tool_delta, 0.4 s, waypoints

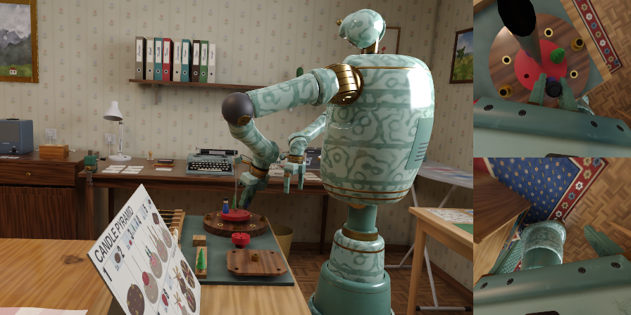R 277 398 1726, -1 100 0, 62 1 78, 110. L 51 375 1373, -28 93 25, 66 0 75, 22. Base. Camera 483, 1 15 99, 100 -5 0

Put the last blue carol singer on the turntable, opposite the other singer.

R500500500500500500500 L499501506500496500478
